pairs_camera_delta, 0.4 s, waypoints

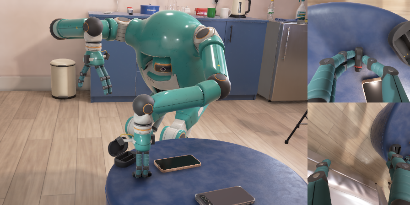R -237 -61 1351, -5 95 30, 83 21 -52, 126, tips 0 -75 146, 12 74 147, -12 74 147. L -45 232 1153, -6 95 31, -17 -31 94, 14, tips 0 16 145, 12 -15 146, -12 -16 146. Camera 1062, 5 -95 -30

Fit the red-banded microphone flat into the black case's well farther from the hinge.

R: position x=+0 y=+0 z=+0 | L: position x=+0 y=-15 z=-1 rotation rx=+0.1 ry=-1.6 rz=-0.5 grip=-14 thumb thumb_x=+0 thumb_y=-6 thumb_z=-2 index index_x=+0 index_y=+4 index_z=-1 middle middle_x=+0 middle_y=+4 middle_z=-1
